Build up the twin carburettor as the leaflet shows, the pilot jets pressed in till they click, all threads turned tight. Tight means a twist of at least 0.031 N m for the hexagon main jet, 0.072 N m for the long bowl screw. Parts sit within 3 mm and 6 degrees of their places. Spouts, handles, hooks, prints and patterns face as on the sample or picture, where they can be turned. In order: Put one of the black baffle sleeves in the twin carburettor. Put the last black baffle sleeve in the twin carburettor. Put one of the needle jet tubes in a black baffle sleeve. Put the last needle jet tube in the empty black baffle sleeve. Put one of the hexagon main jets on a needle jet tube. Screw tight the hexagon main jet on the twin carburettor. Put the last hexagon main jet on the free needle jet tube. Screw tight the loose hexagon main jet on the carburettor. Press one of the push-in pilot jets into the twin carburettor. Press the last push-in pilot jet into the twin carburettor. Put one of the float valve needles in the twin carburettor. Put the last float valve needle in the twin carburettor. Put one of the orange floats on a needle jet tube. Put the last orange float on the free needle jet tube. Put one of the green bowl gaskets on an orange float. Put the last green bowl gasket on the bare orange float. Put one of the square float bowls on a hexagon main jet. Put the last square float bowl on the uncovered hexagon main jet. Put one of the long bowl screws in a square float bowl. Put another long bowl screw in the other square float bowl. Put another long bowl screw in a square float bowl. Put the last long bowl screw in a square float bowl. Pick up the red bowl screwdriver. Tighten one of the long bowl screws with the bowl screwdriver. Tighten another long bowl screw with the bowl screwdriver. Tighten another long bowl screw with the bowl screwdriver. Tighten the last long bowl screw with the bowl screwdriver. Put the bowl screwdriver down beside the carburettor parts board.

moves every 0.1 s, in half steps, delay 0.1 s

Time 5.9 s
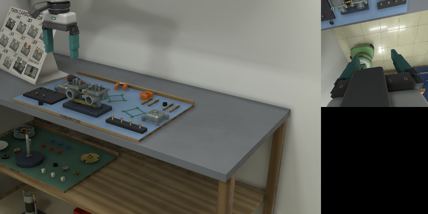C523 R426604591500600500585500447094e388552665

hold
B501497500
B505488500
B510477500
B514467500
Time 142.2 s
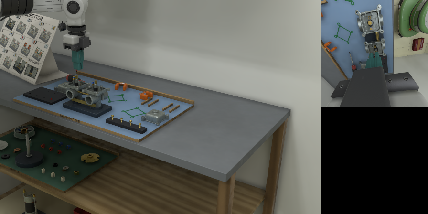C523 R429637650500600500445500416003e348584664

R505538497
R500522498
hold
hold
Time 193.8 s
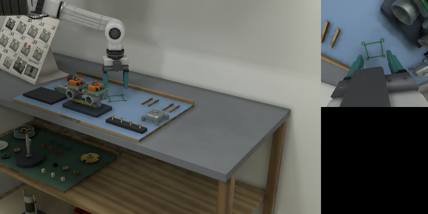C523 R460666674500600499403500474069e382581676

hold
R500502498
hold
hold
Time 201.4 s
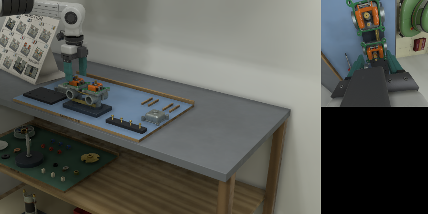C523 R423643657500600500445500417068e341573662

R461524588500506500500
R458540591500506500500
R458546591500506500500e484508486
R458548591502506500500e491508492
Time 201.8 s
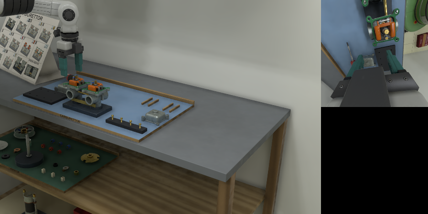C523 R416649674500600499441499419068e336574658

R462548582502506500500
R469544567
R480536545500502500500
R491524523
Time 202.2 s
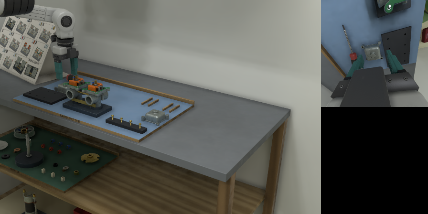C523 R408658690500600499439499421068e336577657

R498512508502502500500
hold
hold
hold
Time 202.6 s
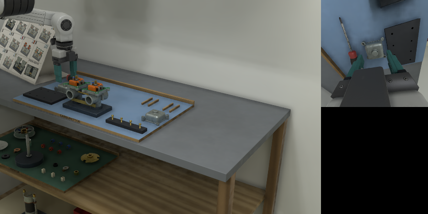C523 R408661692500600500438500422068e336578657

hold
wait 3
R498512498500498500500
R498524498
R500534498500498500500
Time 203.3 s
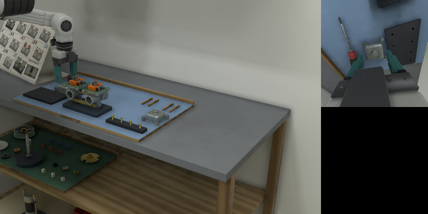C523 R407664691500600500439500421068e337580657

R500536500
R500530500
R500520500
hold
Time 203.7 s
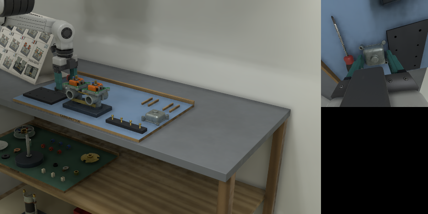C523 R407670691500600500439500421068e338584657

hold
hold
R500500500500500500481
hold
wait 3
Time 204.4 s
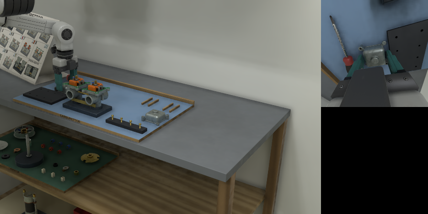C523 R407670692500600500439500421058e338584657

hold
hold
hold
R500498498500500500490
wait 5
R500486500
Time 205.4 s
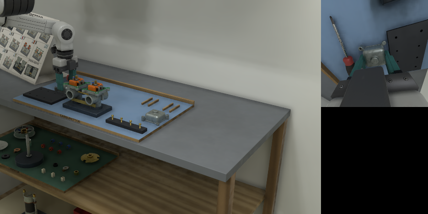C523 R408670691500600500439500421056e338584657

R500468500e493476503
R501438494e489460504
R507416487e485450503
R514406470500498500500e489450504
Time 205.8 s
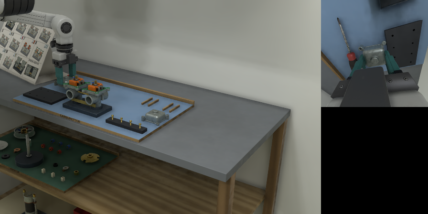C523 R408659690500600500439500421056e336577657

R523410450498496500500e488472497
R531426431498496500500e493500494
R536440418500496500500
R542452411500494500500
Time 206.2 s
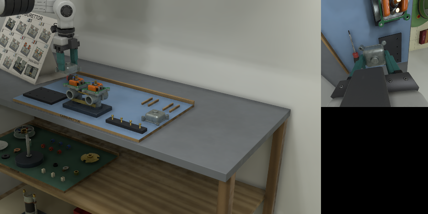C523 R414642677500600500441500419056e334573657

R542458409
R542470409498496500500
R539484412500496500500
R531508433500496500500
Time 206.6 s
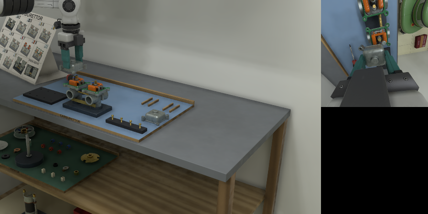C523 R423636658500600501444500417056e340573661

R519528459e524520511
R508530481498498500500e509514504
R503518495e502508500
R500508500
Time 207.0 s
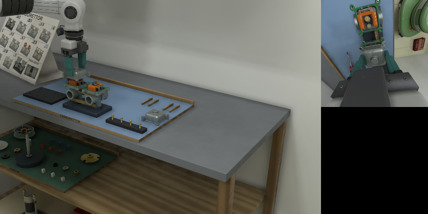C523 R425641652500600500445500416056e343577663

hold
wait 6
R500500500
R500502500
R500504498
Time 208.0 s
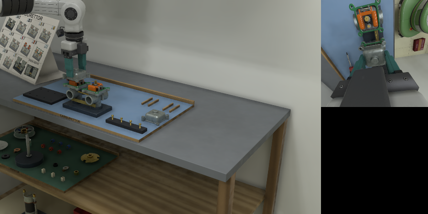C523 R425642652500600500445500416056e343577663

R500504498
R500506500
R500508500
R500508500
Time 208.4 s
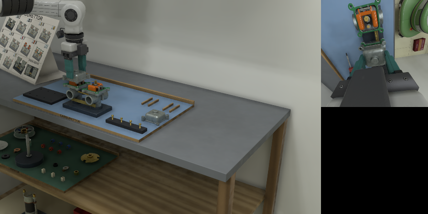C523 R425643652500600500445500416056e343578662

R500508500
R500510500
R500510500
R500508500
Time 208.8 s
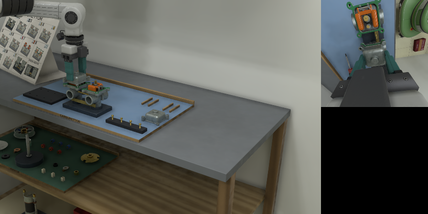C523 R425645652500600500445500416056e343579662

R500506500
R500506498
hold
R500500500
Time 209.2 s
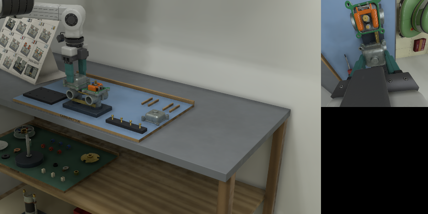C523 R425647652500600500445500416056e343580662

hold
hold
R500500500500500500510
R500500500500500500507
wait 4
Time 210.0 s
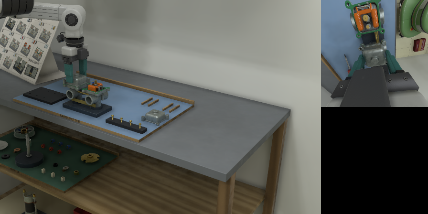C523 R425647652500600500445500416063e343580662

R500490498
R500476498
R507460497
R518446494
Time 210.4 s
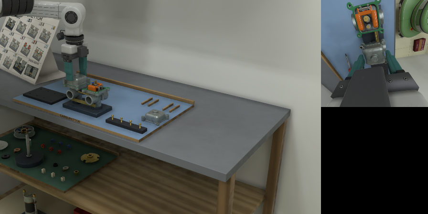C523 R426642652500600500445500416063e344578663

R543452482500500500504
R574478471
R596506463
R602524461e629526540
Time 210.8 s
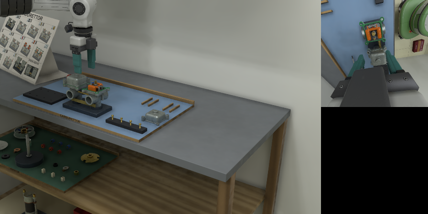C523 R440637647500600500445500416065e360578671

R601532460
R601536460
R602536461
R602534461
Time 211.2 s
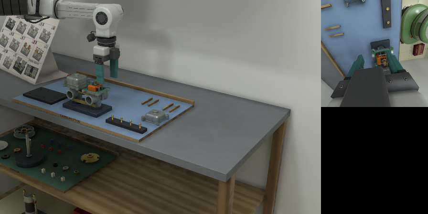C523 R461644639500600500445500416067e387585675

R602534461e617524490
R602534461e614518483
R602534461
R601536460
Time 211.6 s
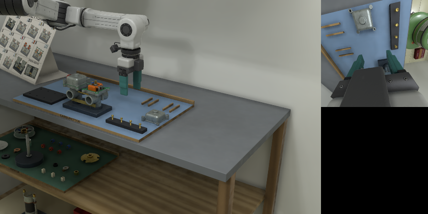C523 R486653629500600500445499416067e411590672

R591536464
R578536470
R555530481
R529522490
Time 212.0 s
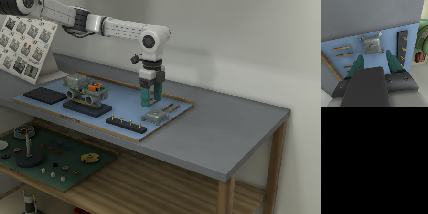C523 R500660624500600500445500416067e428594665

R509510498
R500504500
hold
hold
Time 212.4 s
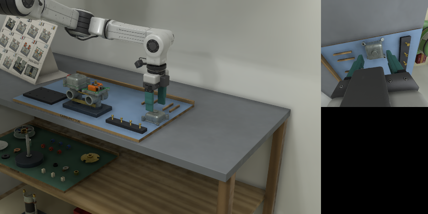C523 R500661623500600500445500416067e428595664

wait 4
R500510500
R500524500e503504497
R500534500
R500536500
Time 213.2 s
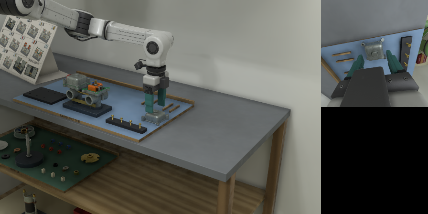C523 R500664623500600500445500416067e428596663

R500530500
R500518500
R500508500
hold
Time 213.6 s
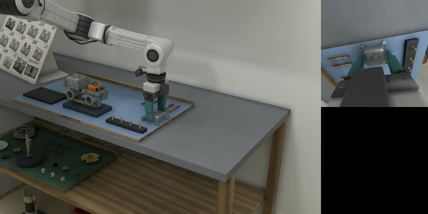C523 R500670623500600500445500416067e428599662

hold
R500500500500500500481
hold
hold
hold
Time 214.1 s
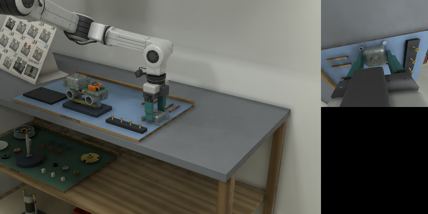C523 R500670624500600500445500416057e428599662

hold
hold
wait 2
R498486500
R496470501
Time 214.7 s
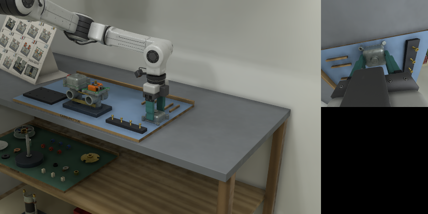C523 R500669624500600500445500416057e428598662

R483446504
R463428511
R439428518e449464536
R424436523e433466537
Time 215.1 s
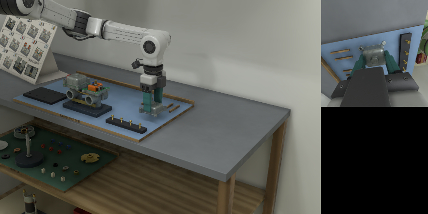C523 R493656626501600500445500416057e421593668

R413446524e422472532
R409450526e412476528
R404454527e409474524
R404454527
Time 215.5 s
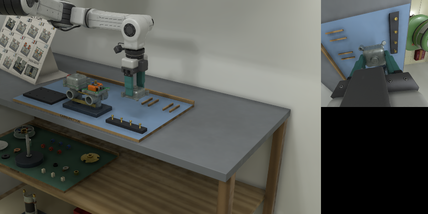C523 R474645631501600500445500416057e403587674

R404456527
R406456527
R409466526
R415480525
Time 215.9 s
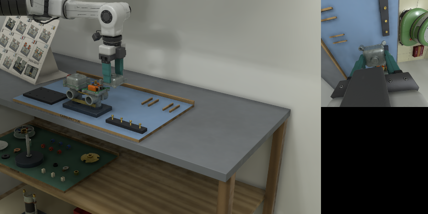C523 R457638636501600500445500416057e381582675

R437506517e425494486
R463526511e453502488
R485528505
R493518503
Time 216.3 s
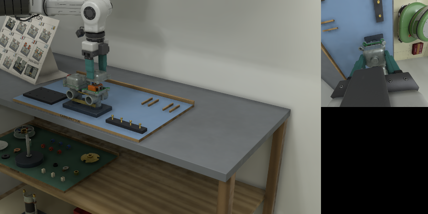C523 R445640639500600500445500416057e369582673

R500508500
hold
hold
hold
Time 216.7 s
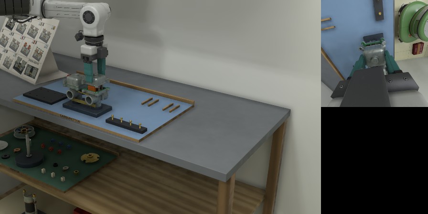C523 R445642640500600500445500416057e369583673

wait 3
R500500500
hold
R500502500
hold
R500504500
R500506500
R498508500
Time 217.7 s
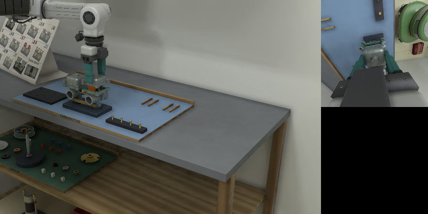C523 R445643640500600500445500416057e369583672

R498508500
R500510500
R500510500
R500508500
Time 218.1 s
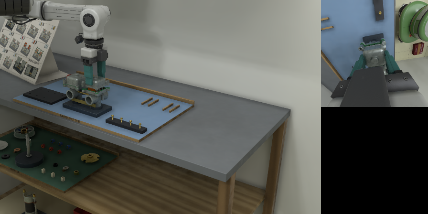C523 R445645640500600500445500416057e369584672

R500508500
R500508498
R500506498
hold
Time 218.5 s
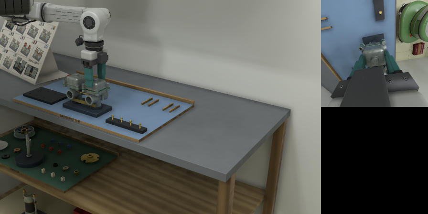C523 R445647639500600500445500416057e369585672

R500500500
hold
hold
R500500500500500500510
R500500500500500500507
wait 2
R500500500
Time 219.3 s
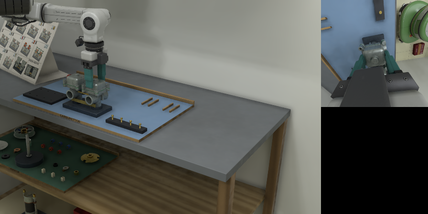C523 R445647640500600500445500416064e369585672

hold
R500492500
R500480500
R503458497
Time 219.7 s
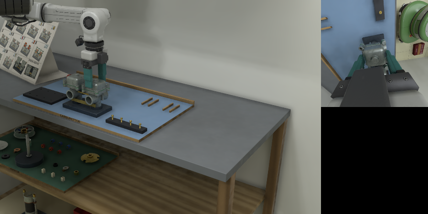C523 R445645640500600500445500416064e369585672

R506436493
R518434481500496500460
R536454465500492500460
R554486448500488500460
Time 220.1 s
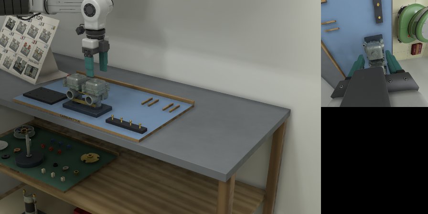C523 R450633634500600500449500414064e376580675

R564516438500486500500e607520506
R569536433500486500460
R569546433500486500468
R568548433500486500500
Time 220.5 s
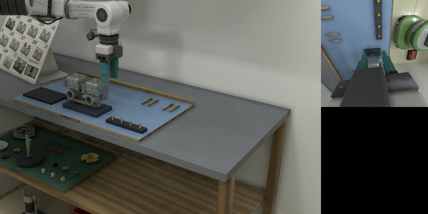C523 R465641621500600500458500409030e399587674

R568548433500486500500
R565554436500488500500
R562562442500488498500
R549564453500490498500e557536465
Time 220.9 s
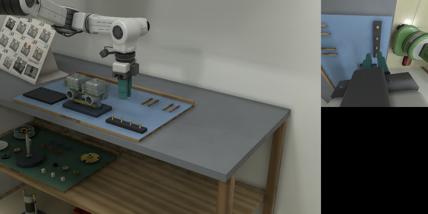C523 R478653608500600500467500406020e418596667

R531562468500494498500
R515548485500496500500
R505530495
R502512500
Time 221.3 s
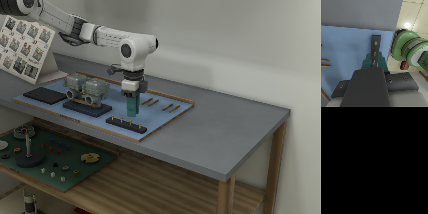C523 R481662605499600500469500405020e423601663

hold
hold
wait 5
R498508500
R498516500
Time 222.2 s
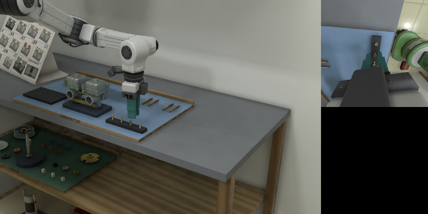C523 R481663605500600500469500405020e423602663

R500522500
R500522500
R500518500
R500510500
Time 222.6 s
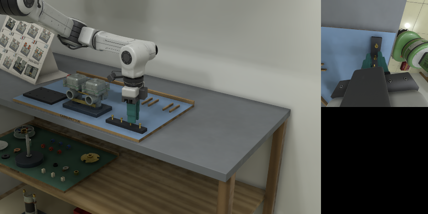C523 R481667605500600500469500405020e422604662

hold
hold
R500500500500500500479
hold
hold
